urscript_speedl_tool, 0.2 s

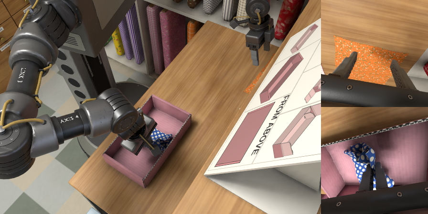R -106 841 436, 14 97 20, -56 25 -79, 7. L 299 806 751, 22 97 -15, 60 -1 80, 73. Base. Camera 887, -6 83 56, 100 8 0

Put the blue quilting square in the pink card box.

speedl(in_tool([0.000, 0.061, 0.009, 0.12, -0.03, 0.00]), a=5) # right
rq_move(244) # right
speedl(in_tool([0.000, 0.000, 0.000, 0.00, 0.00, 0.00]), a=5) # left
rq_move(85) # left
set_base([0.000, 0.000, 0.00])
